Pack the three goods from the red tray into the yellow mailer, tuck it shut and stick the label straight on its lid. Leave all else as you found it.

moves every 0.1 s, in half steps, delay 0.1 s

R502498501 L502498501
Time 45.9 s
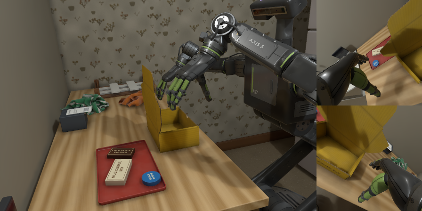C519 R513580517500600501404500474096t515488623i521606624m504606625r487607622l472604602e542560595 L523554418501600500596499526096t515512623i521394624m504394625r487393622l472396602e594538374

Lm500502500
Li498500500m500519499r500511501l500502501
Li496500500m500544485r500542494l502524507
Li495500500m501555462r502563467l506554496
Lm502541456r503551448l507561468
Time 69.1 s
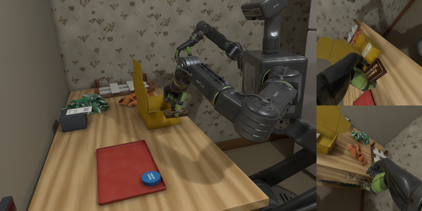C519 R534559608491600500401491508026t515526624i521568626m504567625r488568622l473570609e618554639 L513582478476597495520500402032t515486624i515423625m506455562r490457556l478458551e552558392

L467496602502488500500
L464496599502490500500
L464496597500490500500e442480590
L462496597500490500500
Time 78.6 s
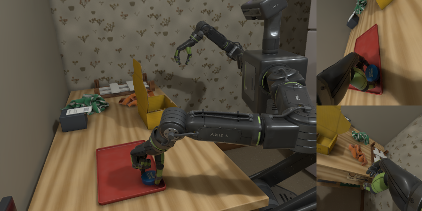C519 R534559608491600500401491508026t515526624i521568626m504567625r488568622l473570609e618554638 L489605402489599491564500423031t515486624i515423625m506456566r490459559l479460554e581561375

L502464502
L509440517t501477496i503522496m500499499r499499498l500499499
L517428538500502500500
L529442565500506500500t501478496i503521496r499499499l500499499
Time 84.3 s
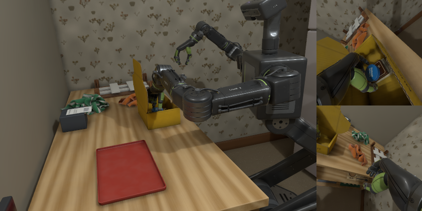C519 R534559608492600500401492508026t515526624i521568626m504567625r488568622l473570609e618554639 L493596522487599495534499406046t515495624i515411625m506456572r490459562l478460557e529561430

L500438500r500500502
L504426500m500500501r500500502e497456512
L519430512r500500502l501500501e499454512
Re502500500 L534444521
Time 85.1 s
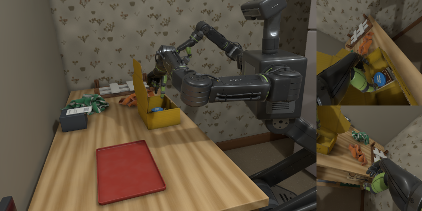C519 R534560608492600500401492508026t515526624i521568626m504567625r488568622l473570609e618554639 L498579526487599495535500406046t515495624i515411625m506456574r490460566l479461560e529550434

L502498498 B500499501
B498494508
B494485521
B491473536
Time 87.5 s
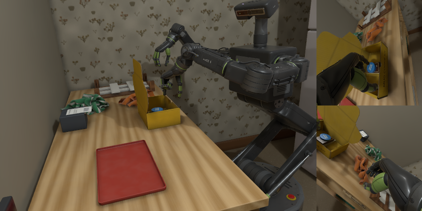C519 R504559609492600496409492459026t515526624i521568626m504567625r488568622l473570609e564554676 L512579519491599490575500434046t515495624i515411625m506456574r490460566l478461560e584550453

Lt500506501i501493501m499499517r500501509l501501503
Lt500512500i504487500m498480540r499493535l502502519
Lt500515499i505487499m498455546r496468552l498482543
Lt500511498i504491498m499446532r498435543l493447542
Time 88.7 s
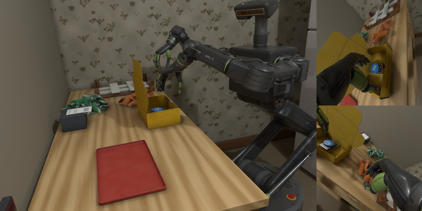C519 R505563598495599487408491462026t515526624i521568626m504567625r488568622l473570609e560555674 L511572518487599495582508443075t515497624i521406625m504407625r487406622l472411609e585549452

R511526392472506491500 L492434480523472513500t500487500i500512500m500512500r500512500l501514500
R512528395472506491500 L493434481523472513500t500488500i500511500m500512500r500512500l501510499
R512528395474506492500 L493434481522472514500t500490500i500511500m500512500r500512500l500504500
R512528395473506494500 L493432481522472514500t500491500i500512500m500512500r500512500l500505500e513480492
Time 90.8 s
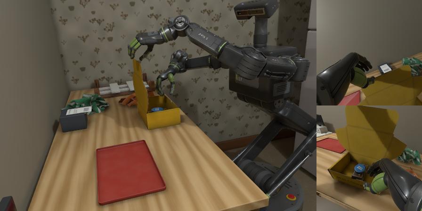C519 R507584542504586449404490474026t515526624i521568626m504567625r488568622l473570609e532570645 L478530508448582525585547523025t515473625i521433625m504433625r487432622l472430609e580539461

hold
hold
R504512493 L508514496500498500500
R506526487499498502500 L511530495500496500500e508514484
R507530486499496502500 L507538497e508516484
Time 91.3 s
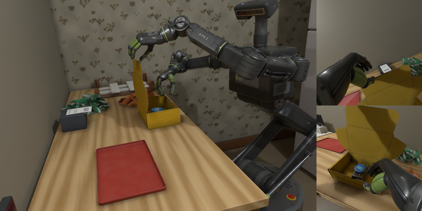C519 R508586541504586449404490474026t515526624i521568626m504567625r488568622l473570609e532572645 L479533508448582524585547524025t515473625i521433625m504433625r487432622l472430609e581540460

R505528489 L503534502
R504528491 L500532507
R503524492 L500528507
R503514495 L501516506
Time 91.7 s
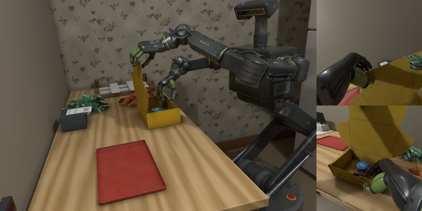C519 R508592539505586449404489473026t515526624i521568626m504567625r488568622l473570609e533575644 L479540509448582524585547524025t515473625i521433625m504433625r487432622l472430609e581544459

L503504499
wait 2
Rl499500500
hold
L503496499
L504496498
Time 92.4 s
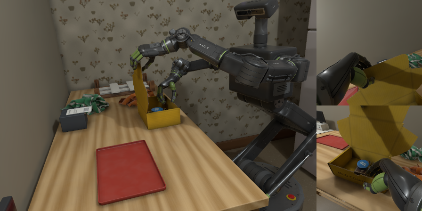C519 R508593538505586449404489473026t515526625i521568626m504567625r488568622l473570609e532575644 L479542509448582524585547524025t515473625i521433625m504433625r487432622l472430609e581545459

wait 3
Rt500505500i500494500m500495500r500495500l500495500 Lt500494500i500504500m500505500r500505500l500505500
hold
Rt500505500i500494500m500494500r500494500l500495500 Li500504500m500505500r500505500l500505500
Rt500505500i500494500m500494500r500494500l499495500 L503496499t500495500i500504500m500505500r500505500l500505500
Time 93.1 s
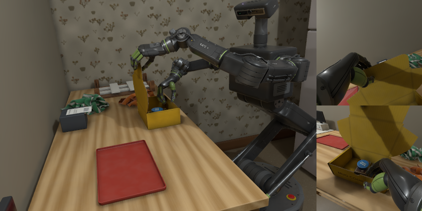C519 R508593538505586449405489472019t515530625i521563626m504563626r488564622l473567609e532575644 L479542509448582524585547524018t515469625i521436625m504436626r487436622l472434609e581545458

Rt500505500i500494500m500494500r500494500l499495500 Lt500495500i500504500m500505500r500505500l500505500
R503500499500500500500t500505500i500494500m500494500r500494500l499495500 Lt500495500i500504500m500506500r500505500l500505500
Rt500501500i500494500m500494500r500494500l500495500 Lt500495500i500505500m500506500r500505500l500505500
Ri500494500m500494500r500494500l499495500 Lt500495500i500505500m500506500r500505500l501505500
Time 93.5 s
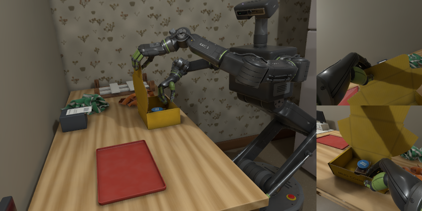C519 R508593538505586450405489472006t515535625i521556626m504555626r488556622l473561609e532575644 L479542509448582524585547524006t515463625i521441625m504443626r487442622l472440609e581544458

Rt501509497i500496498m500498499r500494500l499491500 Lt500495500i500505500m500505500r500506500l501506500
Rt502524491i499490495m500497497l499493500 Lt500493498i500503499m500502499r500505500l500505500
R502498501t504535482i499485491m501494495 Lt502478490i499511495m500505496
Rt505536481i498482490m501493495r501494497 Lt504466481i499517491m501508494l501502499
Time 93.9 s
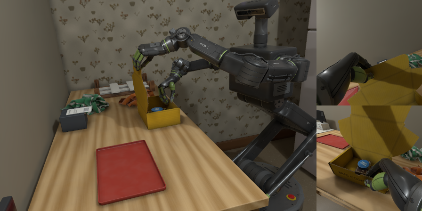C519 R508594538505586450405489472000t515539624i521552625m504552624r487551622l474552609e532575644 L479542509448582524585547524001t515461625i521444626m504447626r487448622l472446610e581544458

Ri500480490m501491495r502492496l499498499 L507500500498498511500t505463479i499519491m501510495r501506497l502503499
Rr502491496 L519502503493498524500m501510495r501507497
Rr501492496 L529504507490498534500t504466481l501503499
Rl497499500 L529506510490498537500i500520491
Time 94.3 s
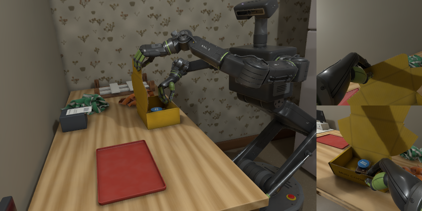C519 R508594538505586450405489472000t515540623i521552625m505552624r488551622l474552609e533575644 L480542509442578522581554523000t516458624i519444625m505447625r487449622l472446610e582547456

L525510509490498537500l502503499
L523512508490500537500
L522516507489500538500e514558486
L517518507489498538500e509560494
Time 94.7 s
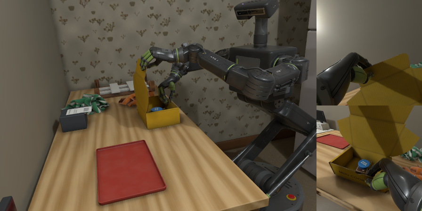C519 R508594538505586450405489472000t515540623i521552625m506552624r487550622l474551609e533575644 L486543511421559516561577518000t517458624i523444625m505447625r487450622l473446610e586560450

L516520505489498538500
L516524505490498537500
L514526504490498537500
Rt506533483r502492496l497498500 L512532503490498537500t501467481
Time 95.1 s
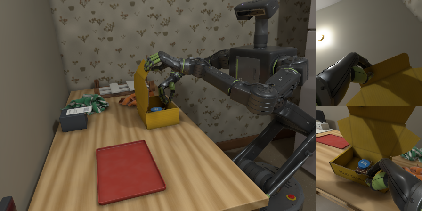C519 R508594538504586450405489472000t515540623i521552625m506552624r487550622l474551609e532575644 L489545512409539512540591512000t517458624i523444625m505447625r487449622l473446610e588570450

L508536503490498534500e513572516
L505540503492498526500
L503542502495498518500t501468482r502508496l502504498
Rt506533482l497500500 L500544500498498511500
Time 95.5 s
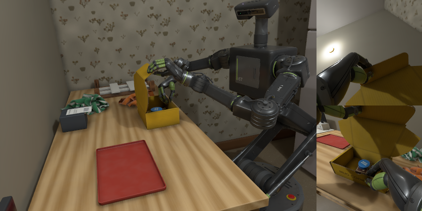C519 R508593538505586450405489471000t515540623i521552625m506552624r487550622l474551609e532575644 L491549513402516510517598504000t517457623i523445625m505447625r487448623l473446610e591584452

L496544499500500507500i497518492r502511495
L491544499501500506500i497516492r502511495l501502499
L486542496501498503500
L481542492t504465480i502513494r503512494l501500500e501514510
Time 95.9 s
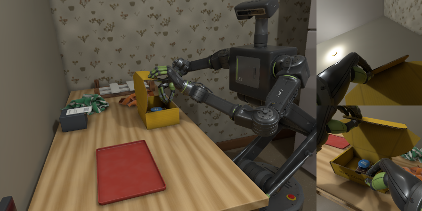C519 R508593538505586450405489472000t515540623i521552625m506552624r487550622l474551609e532575644 L491555513401508510508600502000t515460624i518448624m505446625r486446623l473447609e593592454

L477546492e499510509
L474550492504502493500t505464480i495515493r501509496l499501500e499512509
L476548493
hold
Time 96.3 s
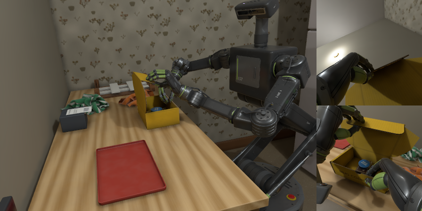C519 R509593538505586450405489472000t516540623i521552625m506552624r487550622l474551609e532575644 L489559512400503509503600501000t515458623i525446625m505441627r488441624l474445610e593593456

hold
Rr502491495l496499500
hold
R498500499500500500500
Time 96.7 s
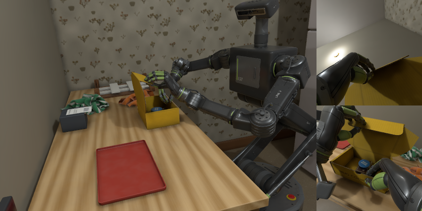C519 R509593538505586450405489471000t516540623i521552625m506552624r488550622l474551610e532575644 L487559512400502509502600501000t514458623i529446625m505440627r487440625l473444610e592594457

hold
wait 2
R498500499500500500500
hold
hold
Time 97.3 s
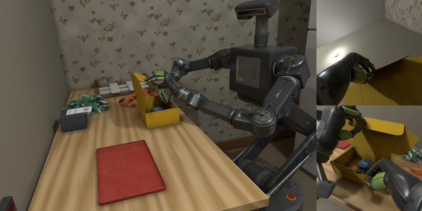C519 R509593538505587450405488470000t516540623i521552625m506552624r488550622l474550609e532575644 L487559512400502509502600501000t514458623i529447625m505440627r487440625l473444610e592594457

hold
Rt503524489i499486493m499494497r501494497l498500500 L508528503504502483500t504474488i492513494m500512495r501509497l500503499
Rt501507497i500496498m500498499r500498499l499500500 L523520508506502480500t501492497i497503499m500504499r500503499l500501500
Rt500499500i500501500m500501500r500501500l500501500 L531508508509502475500t500501500i501499500m500499500r500499500l500499500
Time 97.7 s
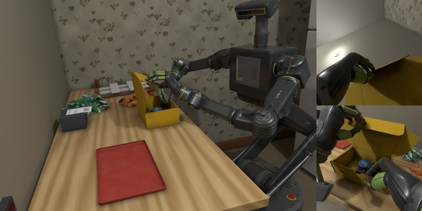C519 R509594538505587450405488470000t516540623i521552625m505552624r488550622l474550609e532575644 L490559512400504509505600501001t514458624i526445625m505440627r487439625l473444610e593594456

R498496499t500497500i500503500m501504500r500504500l499505501 L531492508509500472500t501503500i502498500m500497500r500497500l500497500
R498474506499504497500t500496500i500506500m501506500r500507500l500507500 L534472510511500469500t501505500i503496499m500496499r501495499l500496500
R496450517498504496500t500488500i500514500m500513501r501513500l499515500 L538456511512502467500t501516500i500486500m500489499r500490498l500483499e490440475
R487434537495502497500t500487500m499511501r501509499 L549454513511502464500t500514500i497484499m499492498r501491498l499486499e489430473
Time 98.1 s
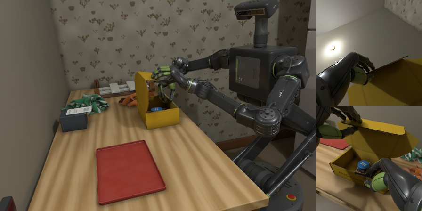C519 R508590539505586450405489472007t515535624i521557625m506557624r488555622l473556610e532574644 L496556514403522510523597508010t514463624i529441625m505436627r487434624l473439610e594591452

R477432557494500498500t500492501m498508501r500510500l500508499 L554460509510500463500t500510500i492486499m499496498r500496498l500491499e492432476
R470432571492498497500t500499500l500506499 L550468490510500463500i493497500m499501499r500501499l500499499e504436472
R463432578492498494500t500502500 L539476463510500463500i496503501l500501500
R459434583490500493500m500501500l499503500 L531484442510500463500m500501500
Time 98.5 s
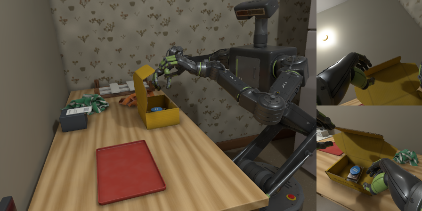C519 R501575554508583445404491472026t515526624i521567625m504566625r488567622l473569609e539566656 L508550512414549513551585515032t514476624i522428625m504430625r487429622l473428609e595573444

R455436578489500495500r500501500 L527486429511500464500r500501500
R440440561488500492500 L527488427511500464500
R423444538488502492500 L525488426511500464500e554446461
R408456509489504491500e462496460 L524488424511500464500
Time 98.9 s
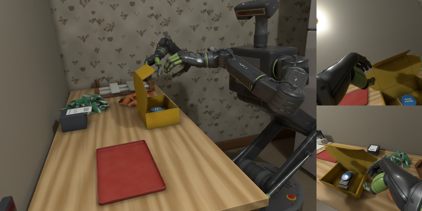C519 R488562567512577438404494474026t515526624i521568625m504567625r488568622l472570609e542563660 L513548497429569518571567522030t514476624i522431625m504430625r487430622l473428609e606563435

R400464489489506491500e447496439 L522490426511502464500i499500500
R396466479489508491500 L508494433516502468500
R405472480491508492500 L490500443521502471500
R441482488 L465504458527502474500
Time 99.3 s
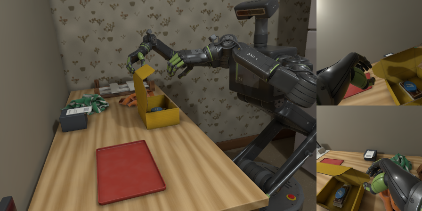C519 R466554564515571432403500478026t515526624i521568625m504567625r488568622l472570609e531562646 L515548483448581527585545527030t514476624i521431625m504430625r487430622l473428609e613556432

R479492496498504499500 L450508470529502478500
L444512475530502479500
L443512474532502480500
L440514475531502482500
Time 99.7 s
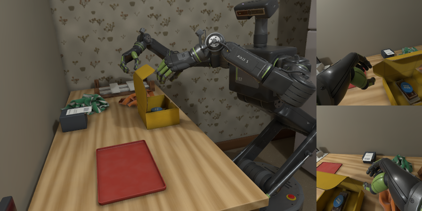C519 R463554563515571431402500479026t515526624i521568625m504567625r488568622l472570609e530561644 L504550478462580547591524533030t514476624i521431625m504430625r487430622l473428609e605557435

L440516475529500481500
L441514473529500481500
L446512474528500483500
L468508484518500490500
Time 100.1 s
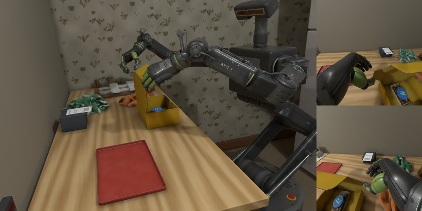C519 R463554563515571431402500479026t515526624i521568625m504567625r488568622l472570609e530561644 L491553474474572564594503535030t514476624i521431625m504430625r487430622l473428609e594557443

hold
L503496499
hold
hold
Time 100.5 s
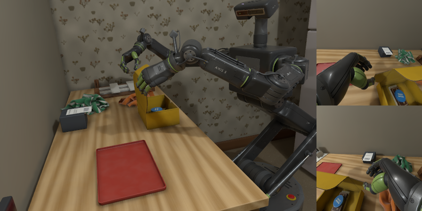C519 R463554563514571431402500479026t515526624i521568625m504567625r488568622l472570609e530561644 L490554473475571566594501535030t514476624i521431625m504430625r487430622l473428609e593557444

hold
hold
L503500499
hold
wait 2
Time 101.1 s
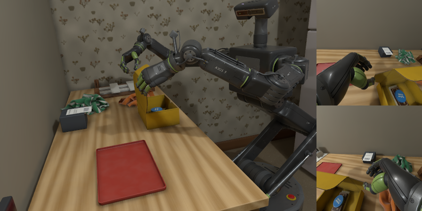C519 R463554563515571431402500479026t515526624i521568625m504567625r488568622l472570609e530561644 L490554473475571566594501535030t514476624i521431625m504430625r487430622l473428609e593557444

R510510492t500502500r500499500l500499500 L494506513500502500500t501498500i500501500m500501500r500503500l500503500
R515522484500504500500t500507499i500497500m500498500 L485516526501506498500t502487497i500507498m500504499
R513524480t500502500i499500500m500499500 L482522531t501496500i500502500m500501500
R509520479t500508498i500496499m500497499 L486522529500504500500t501485496i500508498m500504499
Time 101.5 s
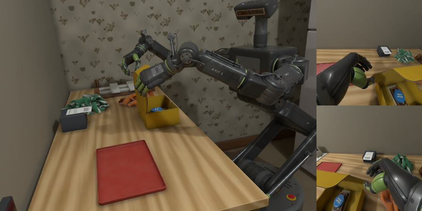C519 R465557561513571431402500481021t515530624i521566625m504566625r488567622l472569609e531563645 L487556477477571567594500533021t516469623i521434624m504433625r487432622l473430609e591558446

R509518479t500497501i500500501m500501500 L492522523t500501501i500499501m500501500
R509518479m500501500 L496522521t501490497i500505499m500504499
R507516478 L496520521t499510503i500496502m500499501
R506516480 L496518521t499508502i500497501m500499501
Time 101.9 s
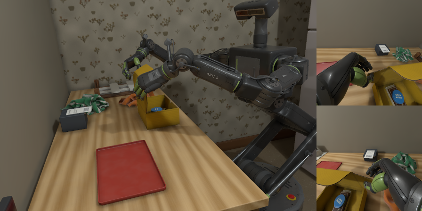C519 R466562556513571431402500481023t515528624i521566626m504567625r488567622l472569609e531565644 L485562483478571567595500532012t516463622i521437624m504435624r487433622l473431609e588561448

R503508488 L498512511
R503502495 L501502503
hold
hold
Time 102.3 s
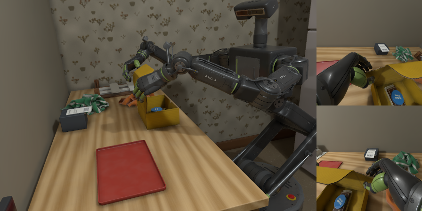C519 R466564555513571431402500481023t515528625i521566626m504567625r488567622l472569609e530566644 L484564484478571567595500532023t515472624i521433626m504434625r487433622l473431609e588562448

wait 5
Rt500505500i500493500m500496501r500495500l500495500 L504498498t500495500i500506500m500505500r500506500l500505500
hold
Rt500505500i500493499m500495500r500495500l500495500 Li500506500m500505500r500506499l500505500
Rt500505500i500492499m500494499r500495500l500495500 Lt500496500i500506500m500505500r500506499l500505500
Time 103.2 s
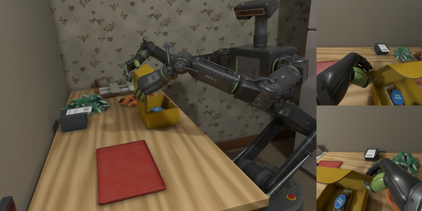C519 R466564555513571431402500481016t515531625i521561626m504564626r488563622l472565609e530566644 L484564484478571567595500532016t515469624i521438626m504437625r487437622l473434609e588562448

Rt500505500m500494500r500495500l500495500 Li500506500m500505500r500506500l500505500
Rt499505500i500495500m500495500r500495500l500495500 Lt500496500i500506500m500505500l500505500
Rt499505500i500495500m500495500r500495500l500495500 Lt500496500i500506500m500506500r500505500l500506500
Rt500505500m500494500r500495500l500495500 Lt500496500i500505500m500505500r500505500l500505500
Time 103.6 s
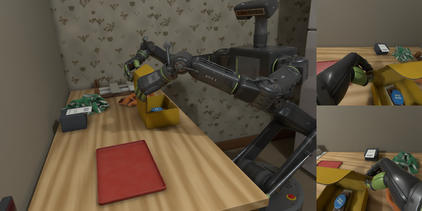C519 R466564555513571431402500481003t515537625i521554626m504557626r488557622l472559609e530566644 L484564484478571567595500532005t515464624i521445626m504444626r487444622l473441609e588562448

Rt500501500i500500499m500495500r500495500l500495500 Lt500499500i500502499m500501500r500507500l500508500
Rt501513495i499493497m500498498r500493500l500494500 Lt501488496i500507497m500502498r501503499
Rt503526488i499487494m500496496r500497498 Lt503476489i499513493m500505496r501505498
Rt505535481i498482492m500494495r501495497 Lt504467483i499515492m500507496r501506497
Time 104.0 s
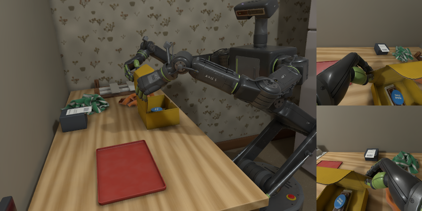C519 R466564555513571431402500481000t515538625i521552625m504553625r487552623l472552609e530566644 L484564484478571567595500532000t515463624i521450625m504448625r487449622l473449610e588562448

R503496499500510500500t504533483r501494497 L504496501500490500500t504469484r501505498e507494493
R506496499500524500500i497481491m501493497r501495498l500499500 L507496500500476500500t504469485i499519491m501508497l500501500e518492483
R510494499500534500500 L512498501502466501500t504470486r501505498
R514496500500540500500e505488511 L515498503503462499500
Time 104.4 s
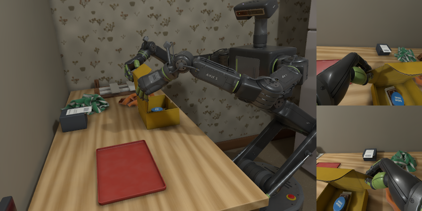C519 R466564555506571429400500492000t516540624i522552626m504553624r487553622l472550609e531566645 L485564484470571564591500542000t515461623i520449625m504448624r488449622l473450610e591561445

R514496500500540500500e501488503 L514498504501460498500t503470485
R514498500500540500500 L513498506501460498500
R514498500500540500500 L513498506503460499500
R517498499500540500500 L514500507503460499500
